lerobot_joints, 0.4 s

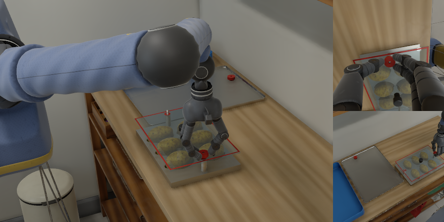R joints 123 56 -125 130 -74 9 -7, 578 -332 91, 1 0 -100, -97 23 -1, 21, tips 0 -22 176, 15 20 177, -15 23 178. Torso joints 612. Base. Camera 68 -1606 958, 27 84 -47, 94 -33 -6
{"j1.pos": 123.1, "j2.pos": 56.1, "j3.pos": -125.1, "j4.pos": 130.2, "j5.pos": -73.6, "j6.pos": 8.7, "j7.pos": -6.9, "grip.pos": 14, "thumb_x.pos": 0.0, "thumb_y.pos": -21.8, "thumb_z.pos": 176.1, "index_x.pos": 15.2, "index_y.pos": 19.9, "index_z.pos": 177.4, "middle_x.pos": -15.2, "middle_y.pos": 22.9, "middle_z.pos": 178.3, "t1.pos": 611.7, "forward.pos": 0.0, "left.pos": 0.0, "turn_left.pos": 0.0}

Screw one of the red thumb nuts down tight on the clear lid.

{"j1.pos": 122.2, "j2.pos": 56.6, "j3.pos": -123.7, "j4.pos": 130.3, "j5.pos": -74.2, "j6.pos": 8.4, "j7.pos": 36.4, "grip.pos": 4, "thumb_x.pos": 0.0, "thumb_y.pos": -14.1, "thumb_z.pos": 173.3, "index_x.pos": 15.2, "index_y.pos": 14.7, "index_z.pos": 175.9, "middle_x.pos": -15.2, "middle_y.pos": 14.3, "middle_z.pos": 175.6, "t1.pos": 611.7, "forward.pos": 0.0, "left.pos": 0.0, "turn_left.pos": 0.0}
